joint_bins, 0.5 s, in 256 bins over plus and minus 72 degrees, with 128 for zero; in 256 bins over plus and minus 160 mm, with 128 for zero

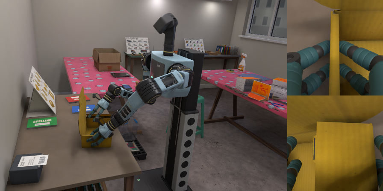R joints -4 -8 -22 117 -13 -74 128, 496 -70 93, 66 14 -74, -22 -90 -37, 100, tips 18 -58 131, 19 59 131, -19 63 130, -19 -58 131. L joints 91 31 -137 106 6 -49 -154, 538 121 39, 74 -16 -66, -24 -97 -4, 3, tips 18 10 130, 19 -9 130, -19 -8 130, -19 11 130. Torso joints 693. Base. Camera 703 1252 729, -36 -87 -34, -93 36 6

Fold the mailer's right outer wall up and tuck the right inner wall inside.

122 133 148 133 177 139 119 230 128 128 128 128 127 128 128 124 129 128 128 128 128 128 128 128 128 128 128 0 128 129 129 128 128 127 128 128 127 128 128 128 128 128 128 128
